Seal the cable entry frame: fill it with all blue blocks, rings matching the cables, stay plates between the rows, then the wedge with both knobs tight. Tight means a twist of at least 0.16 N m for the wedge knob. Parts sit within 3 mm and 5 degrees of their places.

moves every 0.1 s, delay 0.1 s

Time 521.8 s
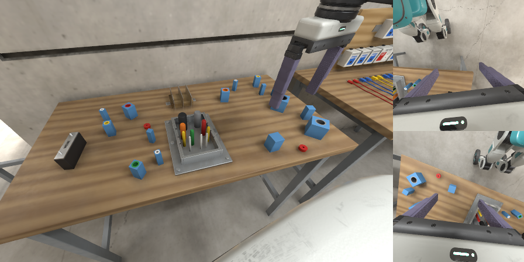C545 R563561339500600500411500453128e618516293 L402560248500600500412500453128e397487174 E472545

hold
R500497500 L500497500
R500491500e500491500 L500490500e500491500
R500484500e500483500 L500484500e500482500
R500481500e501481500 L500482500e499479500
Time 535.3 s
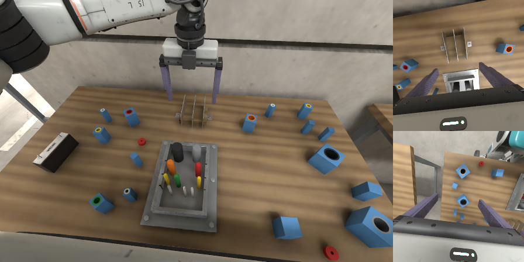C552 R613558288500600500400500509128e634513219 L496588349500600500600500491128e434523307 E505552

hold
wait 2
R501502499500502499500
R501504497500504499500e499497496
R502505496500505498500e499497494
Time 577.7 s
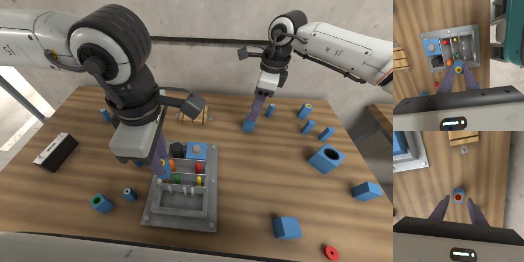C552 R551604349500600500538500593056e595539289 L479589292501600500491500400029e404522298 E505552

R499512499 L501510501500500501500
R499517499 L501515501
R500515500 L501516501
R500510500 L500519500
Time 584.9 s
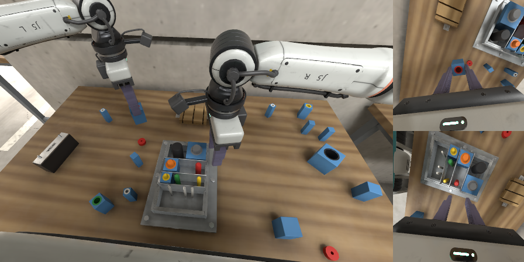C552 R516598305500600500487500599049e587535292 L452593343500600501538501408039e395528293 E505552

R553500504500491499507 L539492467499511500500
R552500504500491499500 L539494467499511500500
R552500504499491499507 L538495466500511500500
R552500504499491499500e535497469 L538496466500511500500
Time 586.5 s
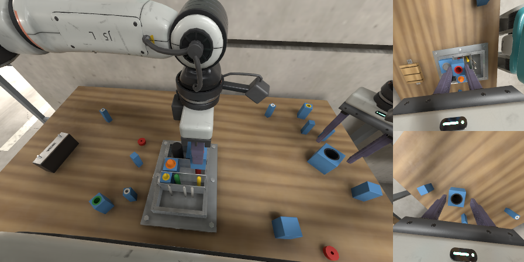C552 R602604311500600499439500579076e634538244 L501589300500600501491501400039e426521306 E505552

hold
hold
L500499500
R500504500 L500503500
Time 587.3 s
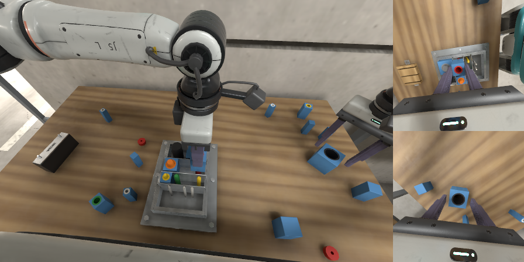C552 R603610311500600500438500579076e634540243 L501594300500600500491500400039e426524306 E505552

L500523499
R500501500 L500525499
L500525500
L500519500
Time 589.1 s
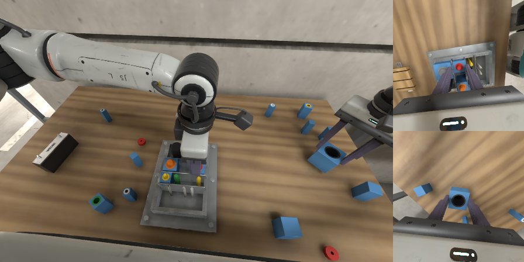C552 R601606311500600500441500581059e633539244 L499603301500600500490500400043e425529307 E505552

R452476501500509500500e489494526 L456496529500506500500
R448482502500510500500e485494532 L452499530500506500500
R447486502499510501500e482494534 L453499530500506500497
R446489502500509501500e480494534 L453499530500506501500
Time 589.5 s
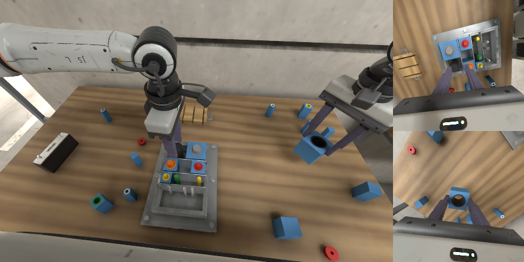C552 R579594312501600500454500589059e627535259 L480600314501600500481500402043e404529299 E505552

R446492502500509500500e477493534 L453500531500507501496
R445493502500510500500e472494536 L454499531500507500500
R445494502500510501500e470496534 L454500530501506500500
R445495501500510501500e468496532 L454500530501506501500
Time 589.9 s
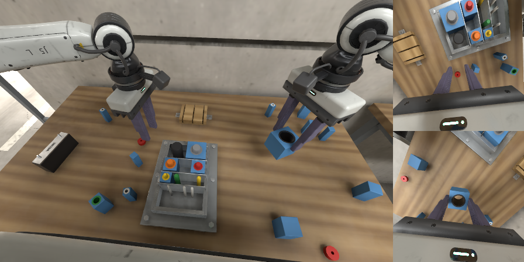C552 R558591313501600500466501594059e618532270 L462599326501600499473499404039e394530293 E505552

R445496501500509501500e464496531 L453501530500507501500
R445496502501509500500e461494529 L453501531500507501500
R445497502501510500500e457495527 L453502531501506500497
R446498502500510501500e457495523 L454502530501506500500
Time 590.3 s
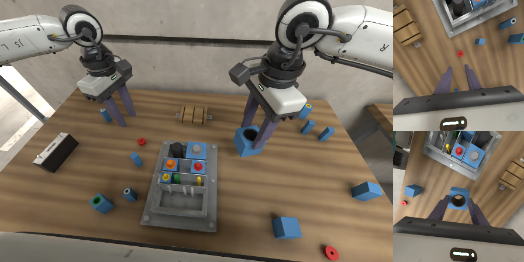C552 R531589314501600500481500598059e597530287 L439600341500600499463499407039e386532287 E505552

R446498502500509501500 L454503530501507501500
R445499502501509501500 L454504530501507501500
R445500502501509500500 L458507527501506501500
R445499502500509500500 L467510522500505501500
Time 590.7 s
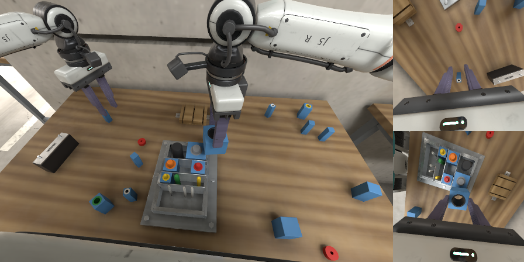C552 R507589314500600500496500600059e575528295 L418601354500600499454500411036e386533286 E505552

R450499502500509501500 L479509515
R459499502501507501500 L491505507501502500500
R473499501501505501500
R488499500
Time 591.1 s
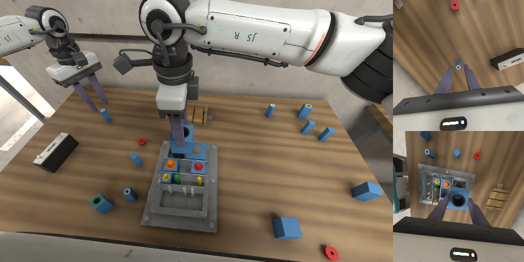C552 R488589315501600499507501600059e560528297 L411604359500600499450499413036e387535288 E505552

hold
hold
hold
R499506500 L499508500
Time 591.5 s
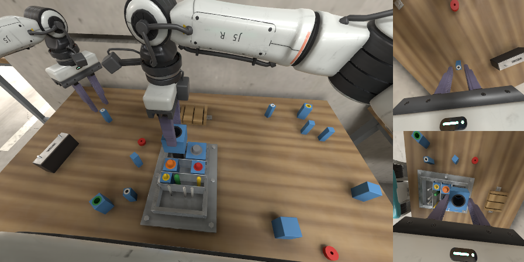C552 R485589315500600500509500600059e558528297 L411604359500600500450500413036e387535288 E505552

R500513499500500499500 L499516501500499501500
R500516499 L499517501
R500516500 L500513500500500500500
R500520500 L500507500
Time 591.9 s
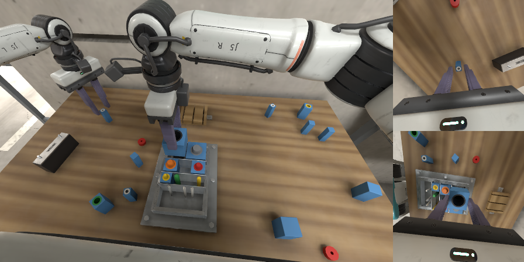C552 R485594315501600500509500600059e557531297 L410610359499600500451499413036e387537288 E505552

R500524500 L500503500
R500525500
R500522500
R500514499
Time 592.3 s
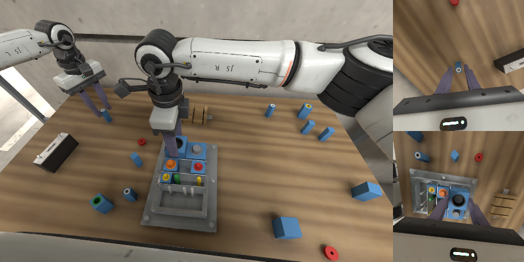C552 R485605315501600500509500600059e557536297 L410611359500600500450500413036e387537288 E505552

hold
hold
R500500500500500500510 L500500500500500500480
R500500500500500500503
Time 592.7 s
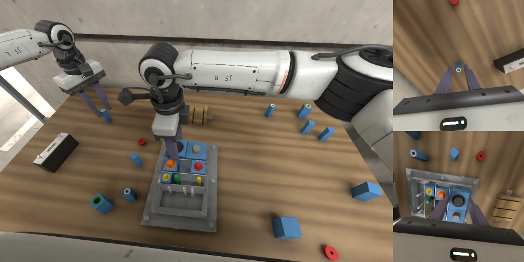C552 R485607315501600500509500600059e558537297 L410611359500600500450500413036e387537288 E505552

hold
hold
hold
hold
R500497500 L501497499500500500490
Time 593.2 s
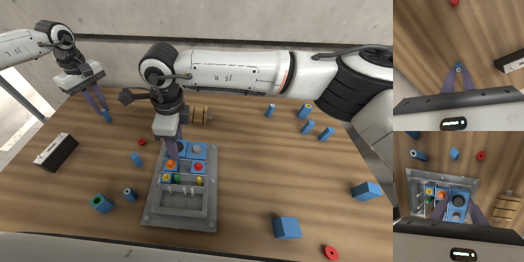C552 R485607315501600500509500600060e558537297 L410611359500600500450500413019e387537288 E505552

R500484500 L505482495500498500490
R503472499 L512466488500496500491
R520476493 L521464478500495500500e491483490
R539487486 L529471469500494500500
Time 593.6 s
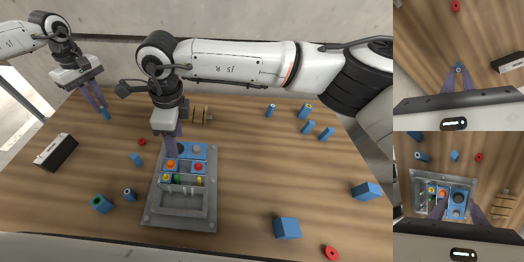C552 R485601315501600500509500600062e558533297 L413604357500600500453500412019e386534287 E505552

R548495483 L534478465499494500500
R550498481 L536483463499494499500
R550499481 L537488462499494499500
R550500481 L537492461499494500500
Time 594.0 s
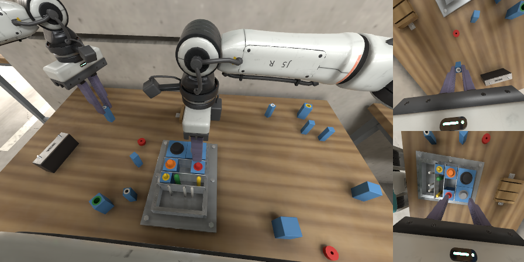C552 R507597307500600501509499600062e584532293 L429593340500600501462501407019e381529281 E505552

R550500481499500500500 L538493462499494500500
R550500481 L538494462499494499500
R550500482 L538496461499494499500e505493505
R550501482 L538497461499494499500e510491509
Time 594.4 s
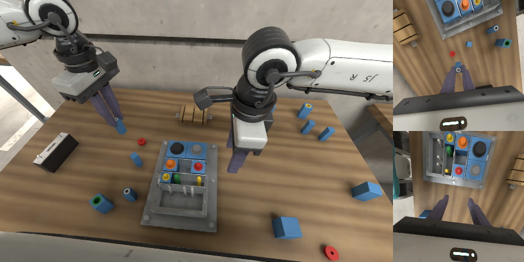C552 R526596300499600501509499600062e600532286 L443590326499600501470500405019e382528282 E505552

R550501482 L538497461499494500500
R550501482 L538498461499494500500
R550501481 L537499461500494499500
R549501481 L537499461500493499500
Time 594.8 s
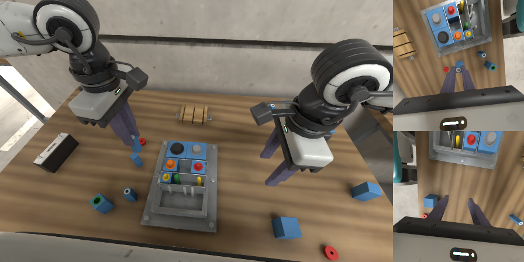C552 R548597292499600500509500600062e620534269 L460589309499600500478500402019e388525288 E505552

R549501482 L538499461499493499500
R548502483 L537500463499494500500e534486520
R542504485 L531500468499495500500
R532505488 L524500475499496499500
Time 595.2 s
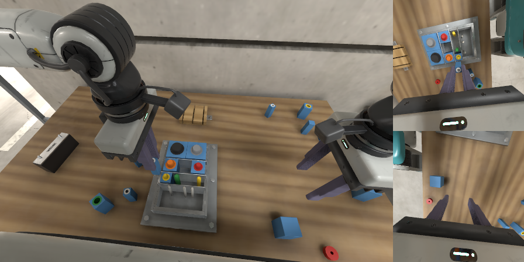C552 R569597284500600500509500600062e633536245 L476589292499600501488500401019e401520296 E505552

R517503493 L514500486
R505501498
L500500500500500500500
hold
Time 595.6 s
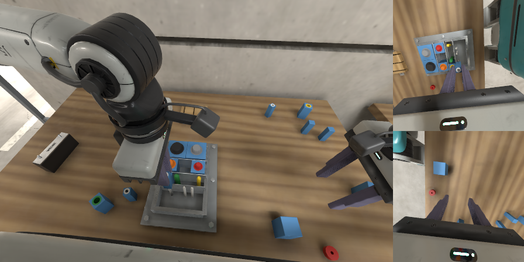C552 R578599281500600500509500600062e636536234 L483589285500600500491500400019e409518300 E505552

hold
L500506501
L500513501
L500516500
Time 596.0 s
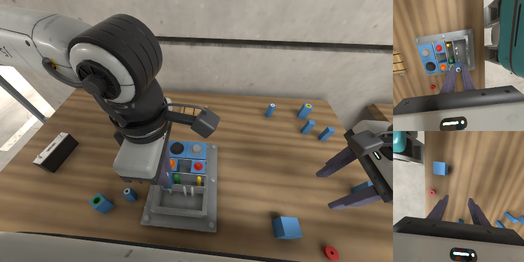C552 R578599281500600500509500600062e636536234 L483590285500600500491500400019e409519300 E505552

L500516500
L500520500500500499500
L500525500
L500526500
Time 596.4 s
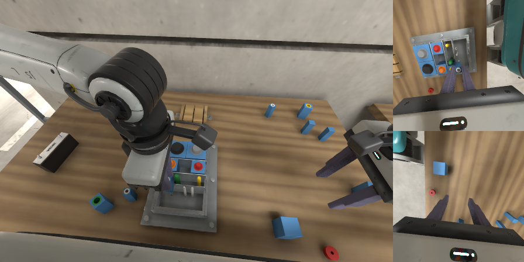C552 R578599281500600500509500600062e636536234 L482597285500600500491500400019e409523301 E505552

L500523500
L500514500
hold
hold
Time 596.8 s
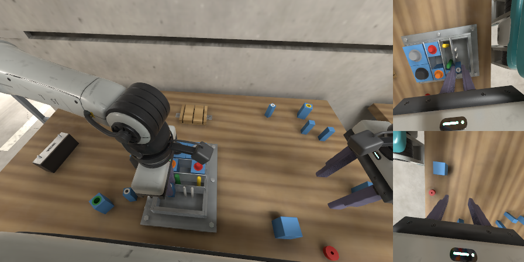C552 R578599281500600500509500600062e636536234 L482607285500600500491500400019e410528302 E505552

L500500500500500500510
L500500500500500500504
L500499500
L500491500
L500483500
L500482500
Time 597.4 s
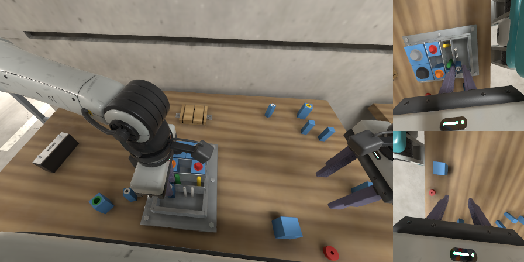C552 R578599281500600500509500600062e636536234 L482604285500600500491500400023e410528302 E505552

L500485500
L500492500
hold
L500500500
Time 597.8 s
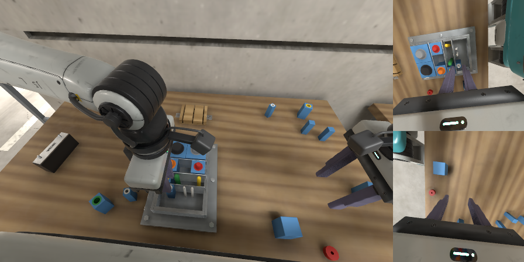C552 R578599281500600500509500600062e636536234 L482599285500600500491500400023e409524301 E505552

hold
B500500501
B498500508
B496500523
L499500499 B493500539
B491500552
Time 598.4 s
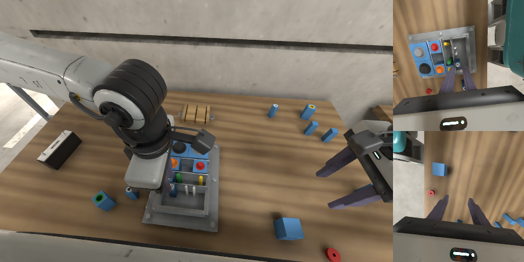C552 R578599281500600500509500600062e635536236 L482599285500600500491500400023e407524299 E505552

R499500501 B490499562
B489499568
L500500500500499500500 B488499569
B489499566
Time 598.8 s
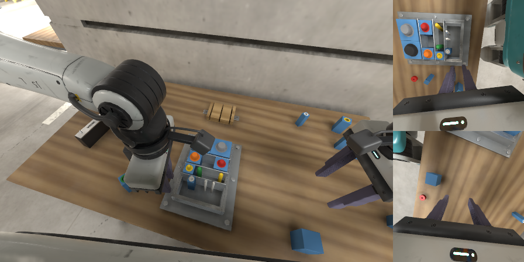C552 R578599281500600500509500600062e635536237 L482599285500600500491500400023e406524298 E505552

B490499558
B492500547
B495500533
B498500517
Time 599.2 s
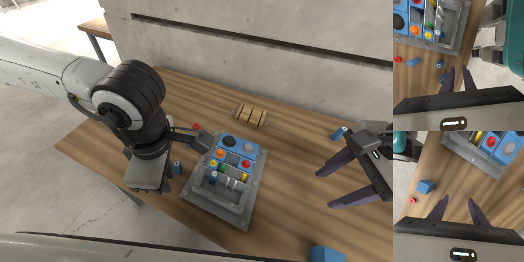C552 R578599281500600500509500600062e636536235 L482599285501600500492500400023e409524301 E505552

R501500500
R501500499 L501500500500501500500
L501500500
hold
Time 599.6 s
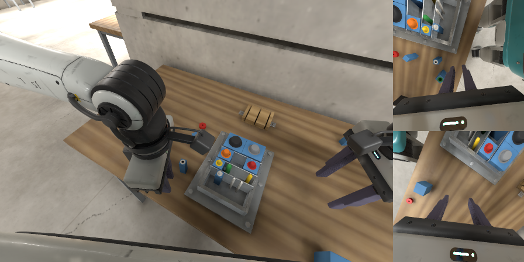C552 R578599281500600500509500600062e636536234 L482599285501600500492500400023e409524301 E505552

hold
R502500502 L501500502500501500504
R514500512 L505500514500504500500
R527500524500501500496 L510501527500507500514
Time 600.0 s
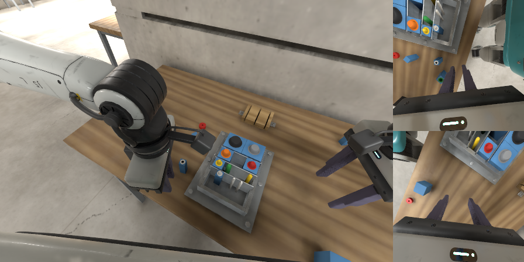C552 R579599282500600500509500600062e636536234 L483599286501600500490500401023e409524301 E505552

R536501532 L514503536500509500500
R540501536500501500487 L515506538500510501500
R541500537 L512511530500509501500
R541500537501501500491 L507514520501507500500
